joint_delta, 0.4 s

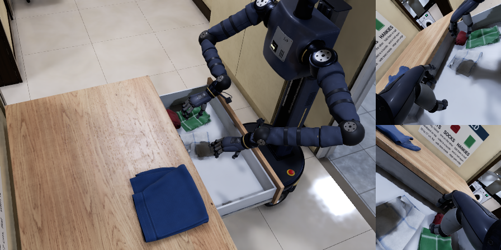R joints 50 22 -86 105 -2 -80 87, 524 1 773, 29 3 -96, 96 3 29, 49, tips 15 15 124, 21 79 126, 4 80 125, -13 80 122, -28 81 109. L joints 64 74 -91 111 74 -27 0, 485 278 803, 7 -5 -100, -76 64 -9, 75, tips 15 -13 124, 24 -124 115, 4 -81 125, -13 -81 122, -27 -83 109. Torso joints 652. Base. Camera 1085 1075 2046, -30 -60 -74, -92 38 6

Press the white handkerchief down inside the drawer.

R502411510399559529475492t500502500i500497500m500497500r500498500l500498500 L500500500499500501499500t500500500i500500500m500500500r500500500l500500500 B500500500
